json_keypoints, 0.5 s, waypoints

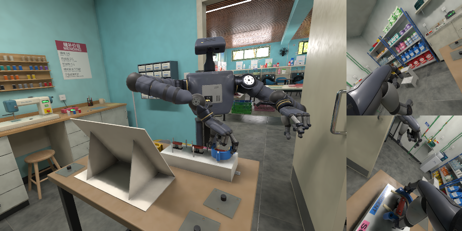R 494 -45 102, 2 -1 -100, 53 85 0, 77, tips 15 -3 125, 23 91 127, 6 88 125, -10 43 56, -22 42 51. L 537 218 152, 46 -6 -89, -88 12 -46, 41, tips 15 -8 117, 15 -85 119, 6 -43 74, -10 -40 66, -21 -39 59. Base. Camera 1115 -228 415, -97 -2 -25, -1 100 -7
{"right": {"points": [491.9, -43.8, 221.8, 468.5, -86.8, 101.9, 519.8, -4.0, 101.7], "thumb": [15.2, -2.7, 124.8], "index": [23.3, 90.8, 127.0], "middle": [6.1, 88.5, 125.1], "ring": [-10.0, 43.1, 55.8], "little": [-22.0, 42.2, 50.7]}, "left": {"points": [481.6, 225.7, 258.6, 510.2, 221.8, 138.3, 563.6, 214.6, 166.5], "thumb": [14.8, -8.4, 116.9], "index": [14.9, -85.3, 118.6], "middle": [6.0, -43.2, 74.2], "ring": [-9.7, -40.0, 65.7], "little": [-21.4, -39.5, 59.3]}, "base": [0.0, 0.0, 0.000]}

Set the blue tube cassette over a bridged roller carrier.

{"right": {"points": [491.7, -43.3, 214.4, 472.3, -79.9, 94.5, 515.7, -9.9, 94.4], "thumb": [14.4, 9.4, 126.3], "index": [23.2, 89.3, 127.1], "middle": [6.1, 75.5, 123.3], "ring": [-10.3, 42.5, 56.0], "little": [-21.5, 41.8, 51.0]}, "left": {"points": [481.4, 225.5, 258.7, 509.7, 221.6, 138.1, 563.6, 214.3, 166.7], "thumb": [14.8, -8.3, 116.9], "index": [14.7, -85.3, 118.7], "middle": [6.0, -43.6, 73.5], "ring": [-9.7, -39.9, 65.7], "little": [-21.2, -39.5, 59.0]}, "base": [0.0, 0.0, 0.001]}
